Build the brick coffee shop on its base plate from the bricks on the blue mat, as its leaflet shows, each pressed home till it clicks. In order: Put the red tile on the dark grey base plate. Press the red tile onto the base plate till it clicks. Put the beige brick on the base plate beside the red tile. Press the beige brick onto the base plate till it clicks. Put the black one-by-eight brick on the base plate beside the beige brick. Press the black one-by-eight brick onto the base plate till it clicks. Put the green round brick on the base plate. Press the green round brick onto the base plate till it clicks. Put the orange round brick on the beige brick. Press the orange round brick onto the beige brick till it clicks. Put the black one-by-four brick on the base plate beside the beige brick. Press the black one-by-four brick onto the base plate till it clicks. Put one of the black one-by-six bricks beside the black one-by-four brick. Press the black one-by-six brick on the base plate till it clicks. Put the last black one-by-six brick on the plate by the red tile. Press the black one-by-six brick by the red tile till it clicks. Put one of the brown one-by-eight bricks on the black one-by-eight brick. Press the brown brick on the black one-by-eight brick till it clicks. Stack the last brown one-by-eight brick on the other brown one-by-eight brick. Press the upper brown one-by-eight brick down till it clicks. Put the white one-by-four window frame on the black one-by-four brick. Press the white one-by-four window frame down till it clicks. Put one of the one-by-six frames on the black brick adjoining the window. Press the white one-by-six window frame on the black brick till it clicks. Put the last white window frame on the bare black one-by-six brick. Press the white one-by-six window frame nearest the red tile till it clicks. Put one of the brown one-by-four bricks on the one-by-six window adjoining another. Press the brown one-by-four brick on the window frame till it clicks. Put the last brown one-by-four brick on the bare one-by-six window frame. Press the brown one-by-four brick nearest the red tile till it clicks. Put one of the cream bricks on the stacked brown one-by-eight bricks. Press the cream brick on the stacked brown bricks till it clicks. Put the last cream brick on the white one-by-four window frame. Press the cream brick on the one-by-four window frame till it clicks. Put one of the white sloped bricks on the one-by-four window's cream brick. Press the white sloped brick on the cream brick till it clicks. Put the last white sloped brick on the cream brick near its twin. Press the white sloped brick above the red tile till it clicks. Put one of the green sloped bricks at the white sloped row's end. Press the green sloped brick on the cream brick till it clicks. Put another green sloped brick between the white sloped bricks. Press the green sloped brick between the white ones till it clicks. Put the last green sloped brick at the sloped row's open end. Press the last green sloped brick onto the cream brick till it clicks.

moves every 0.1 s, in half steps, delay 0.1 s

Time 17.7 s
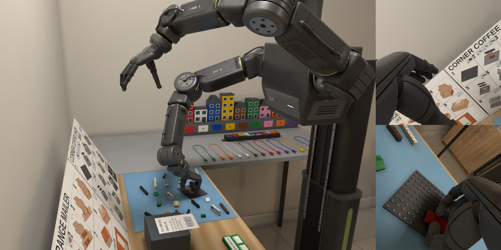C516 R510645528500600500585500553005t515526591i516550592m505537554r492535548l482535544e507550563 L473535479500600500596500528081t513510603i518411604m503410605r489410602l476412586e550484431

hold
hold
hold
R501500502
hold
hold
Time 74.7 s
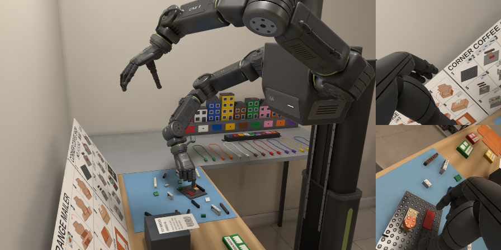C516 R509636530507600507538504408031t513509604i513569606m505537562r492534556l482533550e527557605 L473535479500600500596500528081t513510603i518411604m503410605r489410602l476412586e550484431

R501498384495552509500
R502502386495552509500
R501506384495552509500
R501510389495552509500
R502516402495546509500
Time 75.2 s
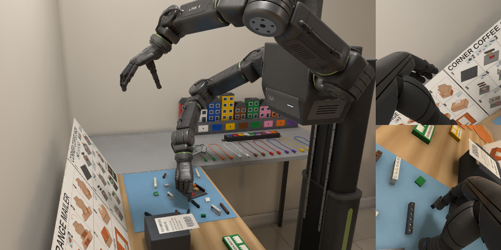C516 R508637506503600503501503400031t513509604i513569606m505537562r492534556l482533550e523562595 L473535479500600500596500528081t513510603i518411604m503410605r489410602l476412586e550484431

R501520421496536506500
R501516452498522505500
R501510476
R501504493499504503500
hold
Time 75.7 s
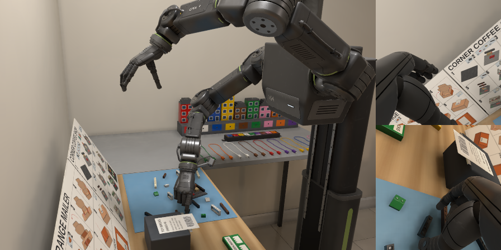C516 R508640493500600500481500402031t513509604i513569606m505537562r492534556l482533550e525571585 L473535479500600500596500528081t513510603i518411604m503410605r489410602l476412586e550484431

hold
hold
R504510500t500506500i500496500
R505522502
R505524502i500495500
R503518501t500504500i500495500
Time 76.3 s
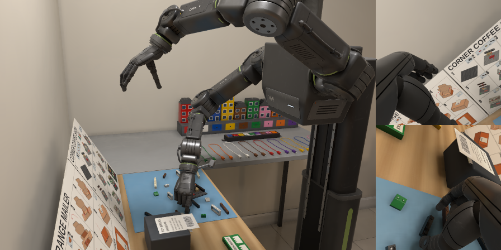C516 R508642493500600500481500402026t513513605i513566606m505537562r492534556l482533550e525572585 L473535479500600500596500528081t513510603i518411604m503410605r489410602l476412586e550484431

Rt500504500i500494500
Rt500504500i500494500
Rt500504500i500494500
Rt500504500
Rt500503499i500495499
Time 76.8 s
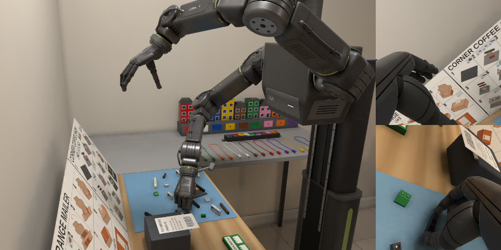C516 R508644493500600500481500402018t513518605i513560606m505537562r492534556l482533550e526573584 L473535479500600500596500528081t513510603i518411604m503410605r489410602l476412586e550484431

R503502501t500507498i501491497m500500498r500500498l501500498
Rt500509498i501490497m500500497
Rt501510498i501490498r500500497
Rm500500497l501500498
Rr500500498
Rm500500497r500500498l500500498
hold
R503492507500496500500m500500497r500500498l500500498
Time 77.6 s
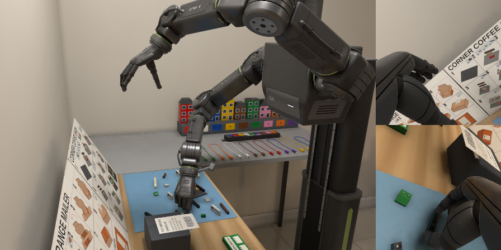C516 R508644494500600500481500402017t513518604i513558605m505537557r492534552l483533546e526573584 L473535479500600500596500528081t513510603i518411604m503410605r489410602l476412586e550484431

R504478524500488500500
R503468549500476500500m500500498r500500498l500501498
R503468573500462500500
R502476591500452500500m500501498r500501498
R501482600500448500500
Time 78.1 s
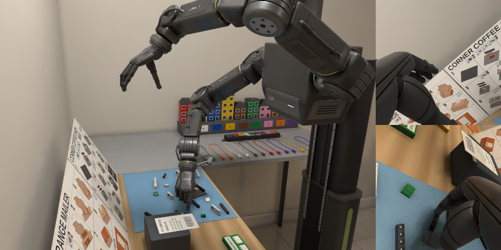C516 R509640500500600500492500400017t513518604i512558606m505537554r492533549l482534544e524567590 L473535479500600500596500528081t513510603i518411604m503410605r489410602l476412586e550484431

R501488600500446500500
R501492600500446500500
R504496601502446499500r499501499l500501499
R504498601499446498500
R503506590499450498500
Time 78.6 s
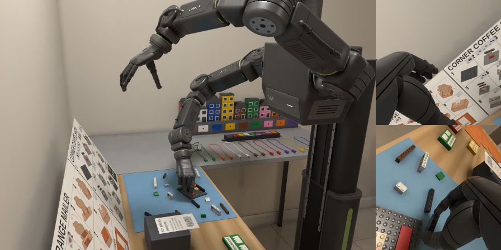C516 R508638521499600500530500405017t513518604i512558606m505538553r492535548l482534543e524557601 L473535479500600500596500528081t513510603i518411604m503410605r489410602l476412586e550484431

R503516573499460498500
R503520549500472500500
hold
hold
hold
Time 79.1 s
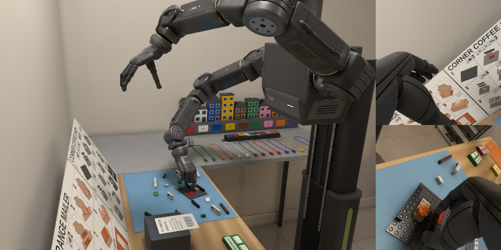C516 R509641536500600499554499416017t513518604i512558606m505538553r491535547l482535543e527556605 L473535479500600500596500528081t513510603i518411604m503410605r489410602l476412586e550484431

R502498499502500499500
hold
hold
R502504499500498500500
R501506497
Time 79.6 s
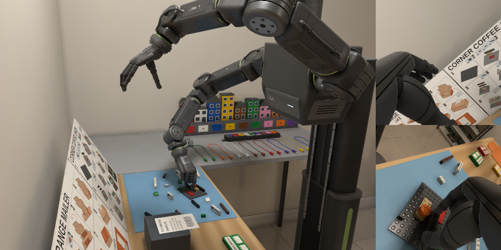C516 R509641536500600500555500416017t513518604i512558606m505538553r491535547l482535543e527556605 L473535479500600500596500528081t513510603i518411604m503410605r489410602l476412586e550484431

R501508497501498497500
R502508499
R502506499
R502504499
R502502499
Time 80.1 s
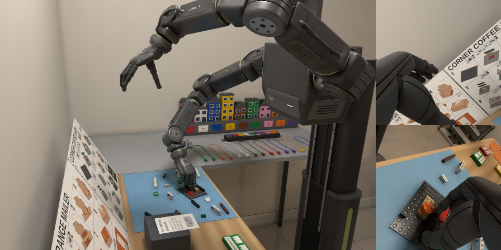C516 R509643536501600500556499417017t513518604i512558606m505538553r491535547l482535543e527558604 L473535479500600500596500528081t513510603i518411604m503410605r489410602l476412586e550484431

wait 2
Rt500505499i501495499
R502502499t500501500i500500501
R502500499t500499500i500501500
Rt500498500i500502500
R502496499t500497500i500502499
R504492498t500497500i500503500
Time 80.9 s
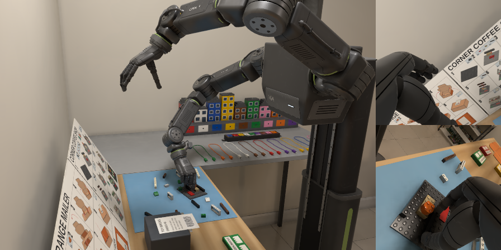C516 R509643536501600500556499417020t513517604i512560606m505538553r491535547l482535543e527558604 L473535479500600500596500528081t513510603i518411604m503410605r489410602l476412586e550484431

R504482498t500495500i500507500m500499504r500499503l500499503
R504474498t500497500m500500505e494482507
R502476499i500504499m500500506r500499506l500498505
Rm500500505
Rm500500504l500500502
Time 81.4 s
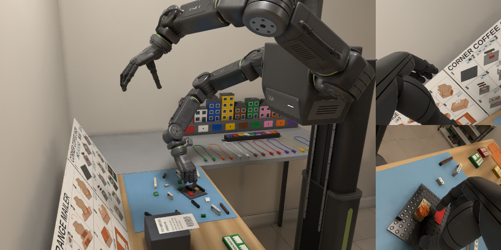C516 R509640536501600500556500417027t512512604i512567605m505537558r491534552l482533547e526555605 L473535479500600500596500528081t513510603i518411604m503410605r489410602l476412586e550484431

Rm500499503r500500502l501500501
Rr500500502l501500501
Rm500500501l501499502
Rl500500501
R501498502l500500501
R488498514507500495500
R477496527513500490500
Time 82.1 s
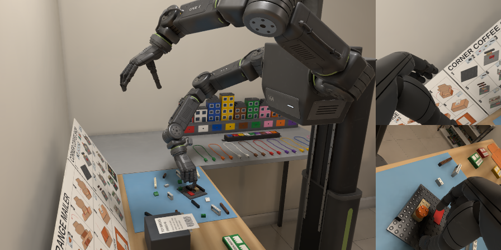C516 R509639536501600500556499417028t513512604i512567605m505537562r492534555l482533550e526555605 L473535479500600500596500528081t513510603i518411604m503410605r489410602l476412586e550484431

R474498531514500487500
R478498525513500490500
R488502514
R496504506
R502512504502500499500
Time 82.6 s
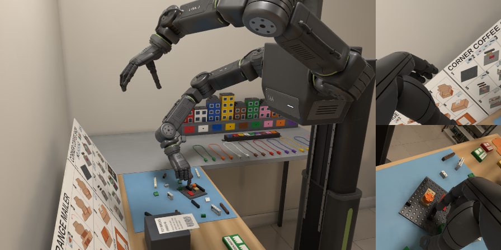C516 R504640541508599508556502417028t513512604i512567605m505537562r491534555l482533550e524555603 L473535479500600500596500528081t513510603i518411604m503410605r489410602l476412586e550484431

R501518502
R501522502
R501524502i500500501
R501522502
hold
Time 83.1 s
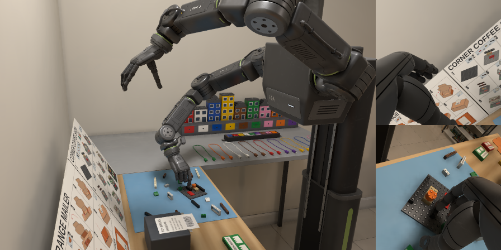C516 R504641541509599508556501417027t513512604i513566604m505537562r491534555l482533550e524556602 L474535479500600500596500528081t513510603i518411604m503410605r489410602l476412586e550484431

R501512502
R501502502i499501502
R501492502
R503486501
R504486498
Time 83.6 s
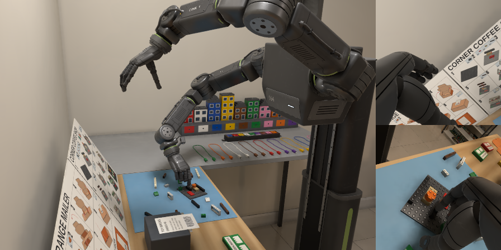C516 R504641542509599508556501417027t513512604i513567606m505537562r491534555l482533550e524556602 L473536479500600500596500528081t513510603i518411604m503410605r489410602l476412586e549485431

R504488498
Ri500500499
hold
hold
hold
R509492475499502503500t500494500i500505500
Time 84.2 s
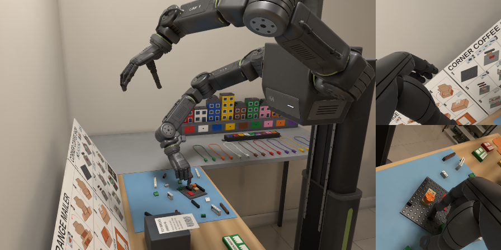C516 R504639542509599509556502417027t513512604i512567605m505537562r491534555l482533550e525555603 L473535479500600500596500528081t513510603i518411604m503410605r489410602l476412586e550484431

R518486449495502504500t500493500i500507500
R529484416494504507500e485504476
R537488393492506508500e481510465
R542494380491508510500e478516453
R542498378491508510500t500499500e477522447
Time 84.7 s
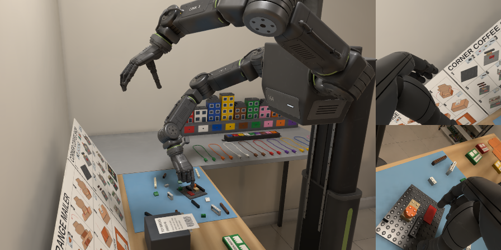C516 R507637530506600506554502416037t512506604i512573605m505537562r491534555l482533550e523556600 L473535479500600500596500528081t513510603i518411604m503410605r489410602l476412586e550484431

R536502391491506508500e482522447
R530504411492504508500
R521502443
R512502473497502503500
hold
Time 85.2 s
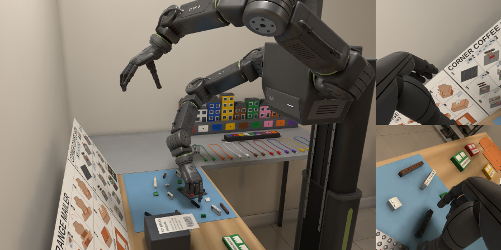C516 R514638509500600501550501414038t512505604i512574605m505537562r491534555l482533550e519560590 L473535479500600500596500528081t513510603i518411604m503410605r489410602l476412586e550484431

hold
hold
R502498499
R502508499
R503524501
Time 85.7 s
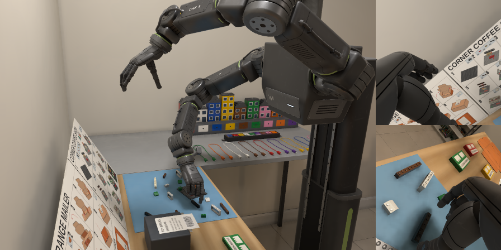C516 R514638508499600500550500413038t512505604i512574605m505537562r491534555l482533550e519560590 L473535479500600500596500528081t513510603i518411604m503410605r489410602l476412586e550484431

R503534503
R505530502
R504520500
hold
R502504499500500500500
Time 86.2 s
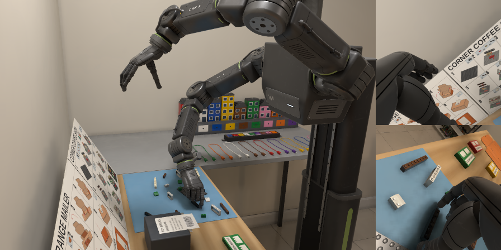C516 R514644508499600500550500413038t512505604i512574605m505537562r491534555l482533550e520563588 L473535479500600500596500528081t513510603i518411604m503410605r489410602l476412586e550484431

R502500499
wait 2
Rt500505500i500495500
hold
Rt500505500i500495500
Rt500504500i500495500
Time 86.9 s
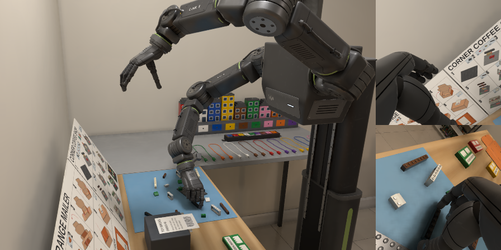C516 R514644508500600500550500413033t512508604i512570605m505537562r491534555l482533550e520563588 L473535479500600500596500528081t513510603i518411604m503410605r489410602l476412586e550484431

Rt500504500i500495500
Rt500501500i500499500
Rt501505500i501495500l500500499
Rt501510499i501491499m500500497r500500497l501500498
hold
Rt501510499i501490499l501500498
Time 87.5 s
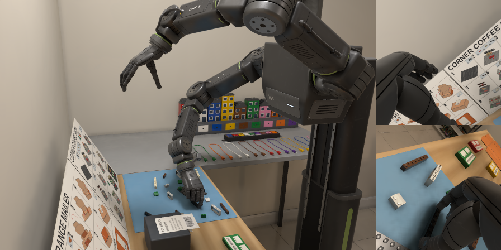C516 R514644508500600500550500413029t513511604i513567605m505537561r492534554l482533549e520563588 L473535479500600500596500528081t513510603i518411604m503410605r489410602l476412586e550484431

Rt500510499m500500497r500500498l501500498
Rr500500498
Rm500500497r500500498l500500498
R502500499
Rt501510499m500500498r500500498l500500498
hold
Rm500500498r500501498l500501498
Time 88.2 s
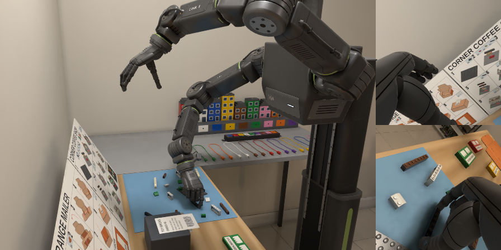C516 R514644508500600500550500413029t513511604i513567605m505537555r492533550l482533545e520563588 L473535479500600500596500528081t513510603i518411604m503410605r489410602l476412586e550484431

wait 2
R501478508500512500500m500501498r500501499l500501499
R500458520500524500500
R498448536500544500500
R496454547500558500500
R495466554500568500500r500501499
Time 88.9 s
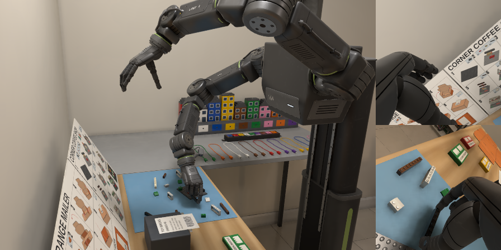C516 R514639511500600500539500408029t513511604i513567605m505538552r492535548l482535543e521560594 L473535479500600500596500528081t513510603i518411604m503410605r489410602l476412586e550484431

R494476557500574500500
R494482557500576500500
R495488559498576501500
R495492559498576501500
R493496560498576501500
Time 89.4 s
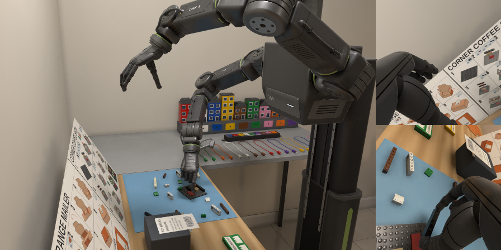C516 R512634523500600501488501401029t513511604i513567605m505538552r492536547l482535543e531556609 L473535479500600500596500528081t513510603i518411604m503410605r489410602l476412586e550484431

R493500560500576500500
R493504560500576500500
R492508558500576500500
R491512556501574502500
R494524546501562502500e530516509
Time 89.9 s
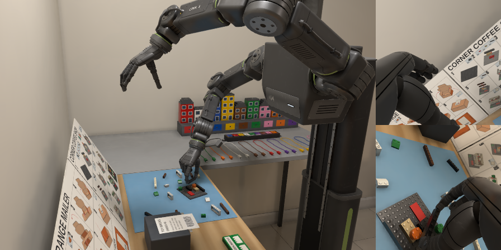C516 R511634536500600500438500422029t513511604i513567605m505538552r492536547l482535543e545557619 L473535479500600500596500528081t513510603i518411604m503410605r489410602l476412586e549484431

R495534535501546502500
R500530520500526500500
R501516508500512500500
hold
hold
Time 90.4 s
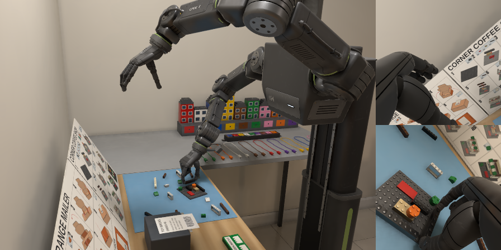C516 R509639543500600500417500445029t513511604i513567605m505538552r492536547l482535543e549560620 L473535479500600500596500528081t513510603i518411604m503410605r489410602l476412586e549484431

hold
R502502499
R502506499
R502510499
R504512498
R506512498
